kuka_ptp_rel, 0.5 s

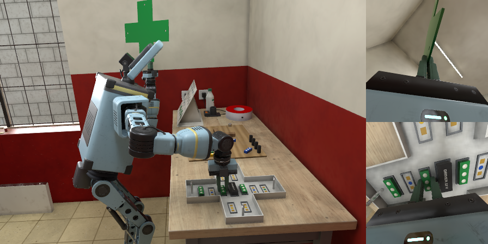R joints 108 107 -95 105 -92 80 -68, 286 -619 22, 1 -1 -100, 91 -41 2, 19. L joints 53 -11 25 137 -58 24 132, 342 347 477, 7 4 100, -87 -49 8, 4. Torso joints 441. Base. Camera -248 -1416 635, 40 86 -32, 90 -43 -5

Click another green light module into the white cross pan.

R: PTP_REL {A1 0.30, A2 1.07, A3 2.72, A4 1.48, A5 0.33, A6 2.81, A7 0.39}
R: GRIP(0.0)
L: PTP_REL {A1 0.01, A2 0.47, A3 0.47, A4 0.26, A5 0.23, A6 -0.32, A7 0.54}
L: GRIP(0.4)
